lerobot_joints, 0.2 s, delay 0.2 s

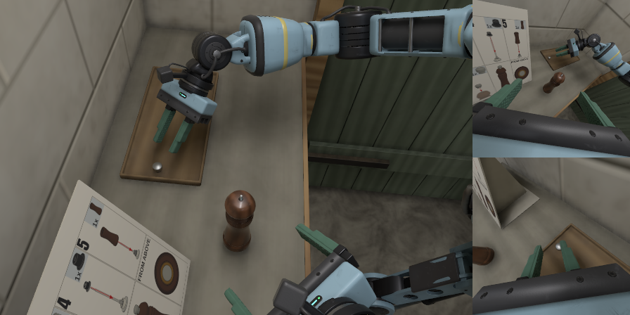R joints 65 41 -44 77 -96 58 -44, 622 -241 95, 37 59 -72, 84 -54 -1, 34. L joints 47 27 -22 141 -127 86 24, 413 81 280, 47 -68 -57, -68 -68 25, 110. Torso joints 450. Base. Camera 462 279 766, 2 -60 -80, -99 -9 5
{"right_j1.pos": 65.0, "right_j2.pos": 40.5, "right_j3.pos": -44.0, "right_j4.pos": 76.6, "right_j5.pos": -95.8, "right_j6.pos": 57.7, "right_j7.pos": -43.8, "right_grip.pos": 31, "left_j1.pos": 46.9, "left_j2.pos": 27.3, "left_j3.pos": -21.8, "left_j4.pos": 141.4, "left_j5.pos": -127.1, "left_j6.pos": 86.1, "left_j7.pos": 23.6, "left_grip.pos": 100, "t1.pos": 450.2, "forward.pos": 0.0, "left.pos": 0.0, "turn_left.pos": 0.0}

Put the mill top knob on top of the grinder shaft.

{"right_j1.pos": 66.0, "right_j2.pos": 35.7, "right_j3.pos": -44.6, "right_j4.pos": 67.2, "right_j5.pos": -95.5, "right_j6.pos": 56.0, "right_j7.pos": -50.1, "right_grip.pos": 31, "left_j1.pos": 46.9, "left_j2.pos": 27.3, "left_j3.pos": -21.8, "left_j4.pos": 141.4, "left_j5.pos": -127.0, "left_j6.pos": 86.0, "left_j7.pos": 23.6, "left_grip.pos": 100, "t1.pos": 450.2, "forward.pos": 0.0, "left.pos": 0.0, "turn_left.pos": 0.0}
